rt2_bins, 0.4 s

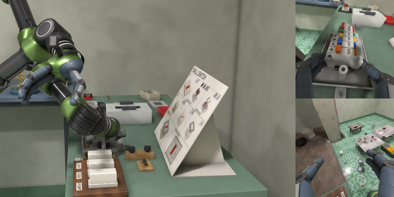R 502 -366 269, 0 -83 -56, -100 1 0, 104, tips 0 -61 145, 12 60 146, -12 60 146. L 495 59 36, -32 77 -55, 93 38 0, 73, tips 0 43 145, 12 -47 146, -12 -47 146. Base. Camera 888 -1169 468, -19 96 -22, 98 20 2

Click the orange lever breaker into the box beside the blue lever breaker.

0 129 128 128 128 128 128 44 128 128 128 128 128 128 128 128 128 130 125 139 128 128 128 137 128 128 128 128 128 128 128 128 128 128 128 128
